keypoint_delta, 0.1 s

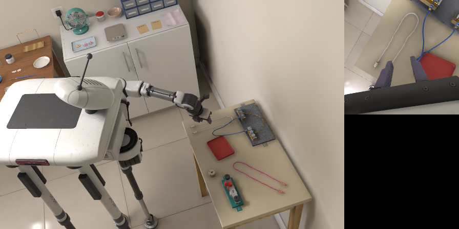R -67 1523 1275, 26 94 23, 85 -11 -51, 40. Base. Camera 1623, -12 75 66, 99 16 0

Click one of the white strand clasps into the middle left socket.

R501501500 B464500499
